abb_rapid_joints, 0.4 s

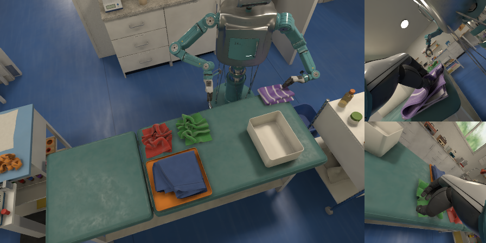R joints 40 53 -58 126 17 -72 64, 464 -211 846, 10 1 -99, 99 6 10, 27, tips 15 26 124, 21 68 125, 4 68 125. L joints -21 33 20 71 -55 94 59, 229 351 740, 29 -66 -69, -28 64 -72, 0, tips 15 -38 126, 21 -52 126, 5 -50 127. Torso joints 291. Base. Camera 1573 -169 2253, -53 -13 -84, -13 99 -7
T_ROB_R: MoveAbsJ [40.0,53.4,-57.5,126.0,17.0,-71.7,63.6], vmax, fine, tool0;
T_ROB_R: g_MoveTo 27.4;
T_ROB_R: Set_thumb [15.2,25.8,124.4];
T_ROB_R: Set_index [21.1,68.0,125.2];
T_ROB_R: Set_middle [4.2,68.5,125.0];
T_ROB_L: MoveAbsJ [-20.6,33.0,20.4,70.6,-54.8,93.8,58.6], vmax, fine, tool0;
T_ROB_L: g_MoveTo 0.0;
T_ROB_L: Set_thumb [14.9,-38.1,125.6];
T_ROB_L: Set_index [20.8,-52.2,126.1];
T_ROB_L: Set_middle [5.3,-50.3,126.9];
Set_torso [290.8];
Set_base [0.0,0.0,0.0];

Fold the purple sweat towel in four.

T_ROB_R: Set_thumb [15.2,25.6,124.4];
T_ROB_R: Set_index [21.1,67.8,125.2];
T_ROB_L: MoveAbsJ [-19.8,33.0,20.2,69.7,-54.6,93.9,58.4], vmax, fine, tool0;
T_ROB_L: Set_thumb [19.2,-75.2,107.2];
T_ROB_L: Set_index [19.0,-28.0,114.1];
T_ROB_L: Set_middle [4.9,-35.7,118.0];
Set_base [0.0,-0.2,0.0];
